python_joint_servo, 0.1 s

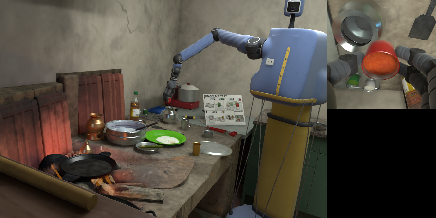R joints 59 112 -93 105 -49 -7 59, 290 -918 232, 9 -18 -98, 91 42 0, 47, tips 0 -38 176, 15 31 178, -15 32 178. Torso joints 893. Base. Camera 1909 1068 748, -60 -76 -23, -79 60 8
arm.servo_j([1.025, 1.961, -1.631, 1.836, -0.864, -0.122, 1.024])
arm.gripper.move(0.047)
arm.move_thumb(0.000, -0.038, 0.176)
arm.move_index(0.015, 0.031, 0.178)
arm.move_middle(-0.015, 0.032, 0.178)
torso.move(0.893)
base.move(0.000, 0.000, 0.000)

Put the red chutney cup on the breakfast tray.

arm.servo_j([1.030, 1.914, -1.614, 1.696, -0.885, -0.072, 0.998])
arm.gripper.move(0.033)
arm.move_thumb(0.000, -0.029, 0.174)
arm.move_index(0.015, 0.023, 0.176)
arm.move_middle(-0.015, 0.024, 0.176)
torso.move(0.894)
